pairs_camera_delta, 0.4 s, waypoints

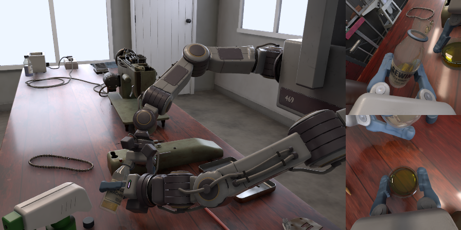R -89 186 786, -7 94 -33, -99 -5 9, 54. L -133 171 694, -83 14 54, 53 50 68, 39. Camera 468, 1 -94 -34

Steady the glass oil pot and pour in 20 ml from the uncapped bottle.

R: grip=-5 | L: position x=+2 y=-3 z=-13 rotation rx=+18.0 ry=-5.8 rz=-9.8 grip=-4
